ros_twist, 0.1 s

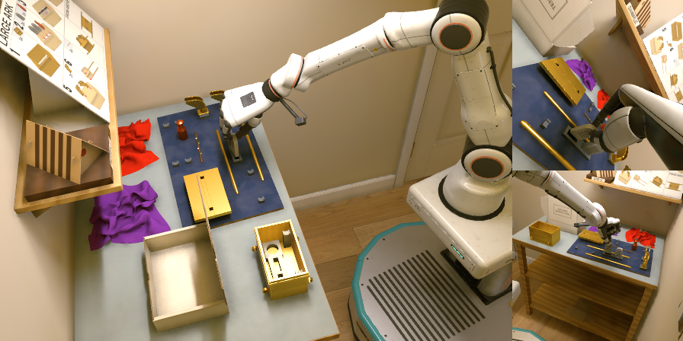R 547 -473 110, 13 -37 -92, 98 -10 18, 0, tips 21 51 177, 23 80 178, 9 62 91, -14 58 80, -31 59 73. Camera 885 507 1136, -25 -61 -76, -89 44 -6

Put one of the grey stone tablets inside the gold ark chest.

twist: {linear: {x: 0.010, y: 0.055, z: 0.174}, angular: {x: 0.03, y: 0.05, z: -0.04}}
gripper: {position: 0.000}
thumb: {thumb_x: 0.000, thumb_y: 0.000, thumb_z: 0.000}
index: {index_x: 0.000, index_y: 0.000, index_z: 0.000}
middle: {middle_x: 0.000, middle_y: 0.000, middle_z: 0.000}
ring: {ring_x: 0.000, ring_y: 0.000, ring_z: 0.000}
little: {little_x: 0.000, little_y: 0.000, little_z: 0.000}
